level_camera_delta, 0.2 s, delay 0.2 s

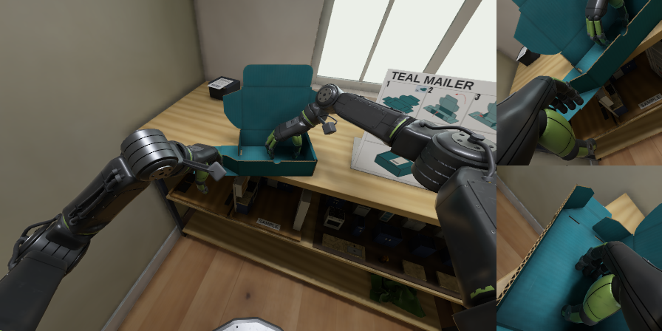R 118 434 500, 0 100 1, -100 0 7, 57, tips 15 10 125, 21 83 126, 4 82 126, -13 83 121, -28 85 109. L -96 381 345, 4 99 11, -32 12 -94, 56, tips 15 -11 125, 21 -82 125, 4 -82 125, -13 -83 122, -28 -85 109. Base. Camera 1312, 0 69 72, 100 0 0

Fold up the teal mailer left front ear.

R502517498499499500483t501513498i500493500m500497499r500500500l500499500 L504527548499495500499t500500500m500499500r500500500l500500500 B500500500
